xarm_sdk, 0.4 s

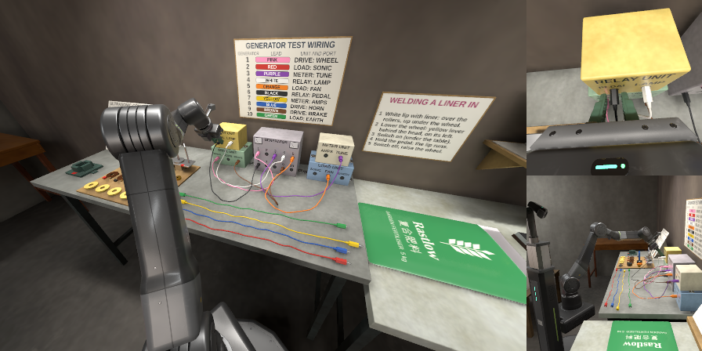R 644 -441 149, 31 -53 -79, -87 -50 0, 26. Base. Head -42 34. Camera -103 -61 500, 61 -55 -57, -67 -74 0
arm.set_servo_cartesian([644.1, -440.9, 149.0, -179.9, -38.0, -60.1])
arm.set_gripper_position(198)
base.move(0.0, 0.0, 0.0)
head.move(-42.3, 34.5)

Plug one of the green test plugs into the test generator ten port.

arm.set_servo_cartesian([639.7, -432.8, 161.0, -179.8, -37.9, -60.1])
base.move(0.0, 0.1, 0.0)
